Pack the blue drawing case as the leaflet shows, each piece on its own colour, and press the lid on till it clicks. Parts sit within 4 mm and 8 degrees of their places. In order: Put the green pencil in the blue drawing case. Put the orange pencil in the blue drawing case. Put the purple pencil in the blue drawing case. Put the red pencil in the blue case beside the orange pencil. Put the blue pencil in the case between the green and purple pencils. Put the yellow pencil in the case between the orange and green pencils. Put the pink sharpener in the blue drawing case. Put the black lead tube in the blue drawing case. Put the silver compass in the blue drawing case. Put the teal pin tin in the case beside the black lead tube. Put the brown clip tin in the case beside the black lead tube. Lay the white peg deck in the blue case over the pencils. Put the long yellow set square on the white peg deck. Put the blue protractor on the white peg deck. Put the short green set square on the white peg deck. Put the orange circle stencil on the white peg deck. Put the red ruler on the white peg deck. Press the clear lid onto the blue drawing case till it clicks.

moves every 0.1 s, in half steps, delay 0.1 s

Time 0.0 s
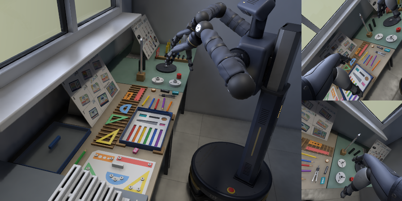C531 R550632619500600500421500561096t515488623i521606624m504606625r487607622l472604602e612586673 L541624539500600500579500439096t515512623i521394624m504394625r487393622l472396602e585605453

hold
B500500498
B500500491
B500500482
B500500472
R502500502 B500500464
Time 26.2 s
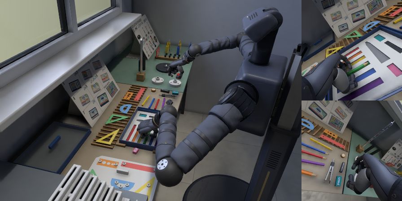C531 R544676609500600500413500549008t517531607i518564608m506544574r490540566l478539560e641618625 L504703499504599515596500473009t518470606i519438607m506456564r490458558l478459552e522662404

L501476506t500499500i499499500m500500502r500501502l500501501
L509464518500500502500m500501506r500500502l501502503
L519466543499500504500t500499500m500500506r501503504l500501502
L531480571496502507500m500500506r501502504l500500502
L539492587496502507500m500500505l500500502e480540617
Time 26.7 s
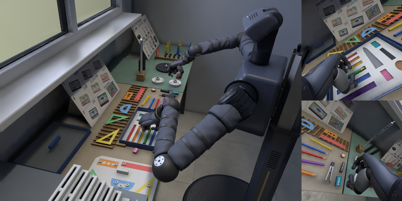C531 R544676609500600500413500549008t517531607i518564608m506544574r490540566l478539560e641618625 L507696506502599515596502472008t518470606i518437607m506456570r490460561l478460555e519664410

L540496593496500507500r500500502e486534621
L542498592496500507500r500500502l500500502e496528623
L542498592496502507500l500500502e506520618
L542498590496502509500r500499501e511512615
L540500591496500509500r499499502l501501502e516506611
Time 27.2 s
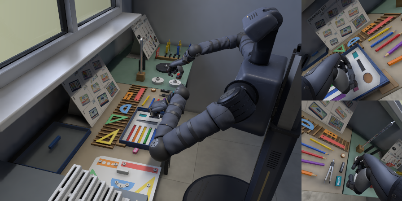C531 R544676609500600500413500549008t517531607i518564608m506544574r490540566l478539560e641618625 L518695531495599510595508471008t518470606i518437607m506457574r491461565l478460558e517673443

L540500593498500507500e522502608
L542498592498502507500e526496603
L541498589496502509500e531492597
L539498587498502509500e536486592
L536500577498500507500e529478579
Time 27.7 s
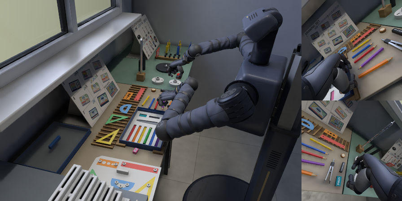C531 R544676609500600500413500549008t517531607i518564608m506544574r490540566l478539560e641618625 L529695556487599507594514470008t518470606i518437607m506457574r490460566l479461559e523672473

L529502565499500504500e513464567
L520508546499502504500e504464547
L510514524e500478523
L504514509e500492506
L502508501e498498500
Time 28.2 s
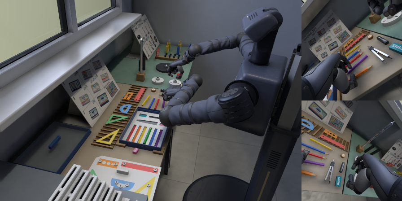C531 R544676609500600500413500549008t517531607i518564608m506544574r490540566l478539560e641618625 L534697570483598505593517469008t518470606i518437607m506457574r490460566l479461559e527665489

hold
hold
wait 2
L500504500
L500510500e496494501
L500518500e492490500
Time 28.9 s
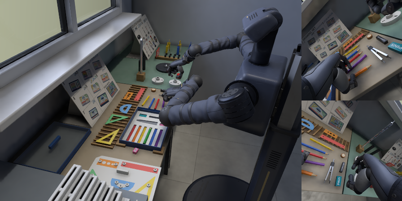C531 R544676609500600500413500549008t517531607i518564608m506544574r490540566l478539560e641618625 L534698570484598505593517469008t518470606i518437607m506457574r490460566l479461559e527665489

L500522498e494492500
L500520498
L500518500
L500516500
L500510500
